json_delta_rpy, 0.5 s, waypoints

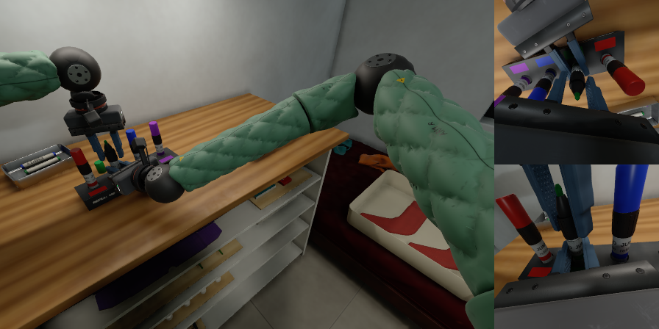R 654 354 57, 53 83 -17, 84 -54 0, 20. L 653 351 101, 0 0 -100, -30 95 0, 34. Base. Camera 149 4 437, 80 -1 -59, -1 -100 0

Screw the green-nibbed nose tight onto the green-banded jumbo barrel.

{"right": {"position": {"x": 0.0, "y": 0.0, "z": 0.2}, "rotation": {"roll": 0.1, "pitch": -0.1, "yaw": 0.0}, "grip": 0.00}, "left": {"position": {"x": 0.0, "y": 0.0, "z": 0.6}, "rotation": {"roll": 0.1, "pitch": 0.2, "yaw": 63.0}}, "base": {"forward": 0.0, "left": 0.1, "turn_left": 0.0}}
